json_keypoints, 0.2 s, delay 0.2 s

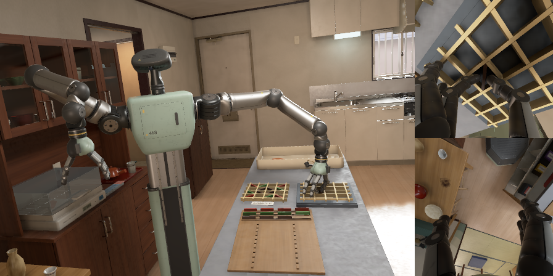R 445 -326 357, 0 0 -100, 0 100 0, 126, tips 0 -75 145, 23 74 147, 0 74 147, -23 74 147. L 258 706 42, 3 -11 -99, -27 96 -12, 11, tips 0 14 144, 23 -80 144, 0 -14 147, -23 -80 144. Base. Camera 1659 -128 687, -96 20 -20, 23 97 -11
{"right": {"points": [445.0, -325.9, 476.7, 444.7, -398.9, 356.7, 444.7, -252.8, 356.7], "thumb": [0.0, -75.3, 145.1], "index": [23.0, 73.6, 146.7], "middle": [0.0, 73.6, 146.7], "ring": [-23.0, 73.6, 146.7]}, "left": {"points": [254.5, 719.6, 161.3, 254.1, 720.6, 40.3, 262.5, 691.0, 44.0], "thumb": [0.0, 14.5, 144.2], "index": [23.0, -79.5, 143.8], "middle": [0.0, -14.2, 146.9], "ring": [-23.0, -79.9, 144.0]}, "base": [0.0, 0.0, 0.000]}

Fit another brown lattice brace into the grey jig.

{"right": {"points": [444.6, -326.1, 476.7, 444.5, -399.0, 356.7, 444.4, -252.9, 356.8]}, "left": {"points": [271.2, 686.8, 194.9, 270.5, 688.1, 73.9, 282.4, 658.7, 77.7], "thumb": [0.0, 15.9, 145.2], "index": [23.0, -95.5, 134.8], "middle": [0.0, -14.6, 146.9], "ring": [-23.0, -95.7, 135.3]}}
